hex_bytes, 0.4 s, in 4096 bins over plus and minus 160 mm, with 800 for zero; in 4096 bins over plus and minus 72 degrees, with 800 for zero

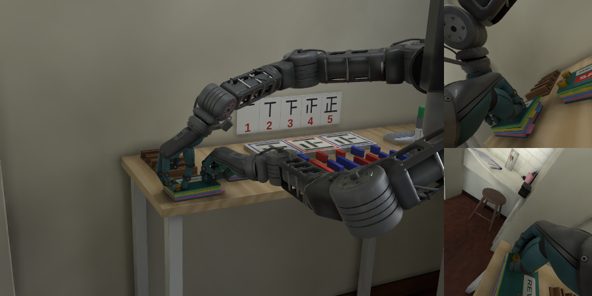R -103 499 1276, -1 100 -1, -95 -1 -33, 15, tips 15 30 125, 23 60 125, 7 61 126, -10 40 66. L -24 504 1332, -58 74 34, 63 67 -38, 0, tips 15 -49 122, 25 -50 126, 7 -51 126, -10 -41 62. Base. Camera 541, 0 30 95, 100 -2 0

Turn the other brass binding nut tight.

8068058068027FE8C9FEE8198897CA7F17BE7E37F57B87DA8007FF7C9800800800800800800FFF800800800800800800800800800800800800800800800
